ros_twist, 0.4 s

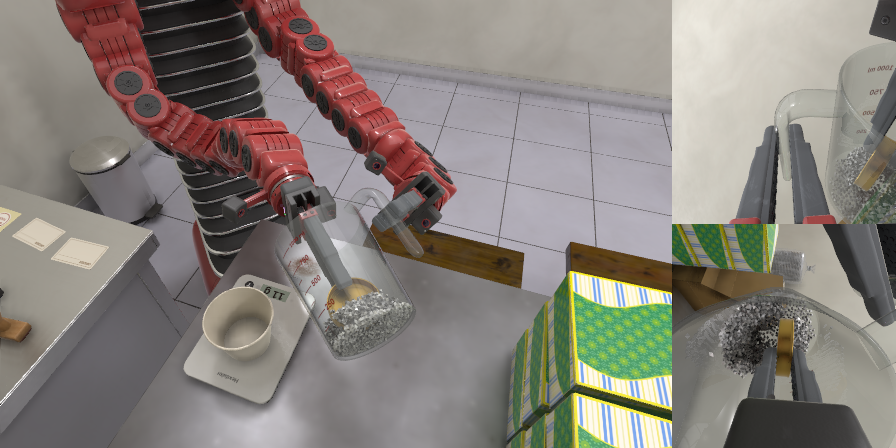R 859 17 307, 100 1 -7, 7 0 100, 13. L 847 81 377, 52 -62 58, -7 -72 -70, 9. Camera 1099 -82 695, -62 25 -74, 41 91 -4

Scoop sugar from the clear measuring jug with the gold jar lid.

right_twist: {linear: {x: -0.022, y: -0.001, z: 0.003}, angular: {x: -0.58, y: -0.02, z: 0.04}}
right_gripper: {position: 0.000}
left_twist: {linear: {x: 0.000, y: 0.000, z: 0.000}, angular: {x: 0.00, y: 0.00, z: 0.00}}
left_gripper: {position: 0.000}
